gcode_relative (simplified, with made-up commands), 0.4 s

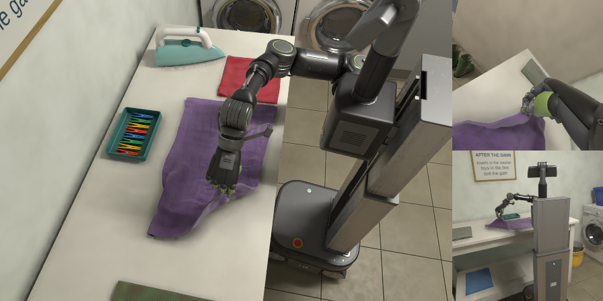R 336 316 755, 10 5 -99, -12 99 4, 2, tips 17 44 113, 25 67 113, 7 57 116, -12 48 55, -26 45 51. Camera 191 685 1560, 20 -51 -84, -95 -32 -3

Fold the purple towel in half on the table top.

G91 G1 X70.2 Y-55.2 Z20.4 A4.0 B-2.9 C0.3 S0.0
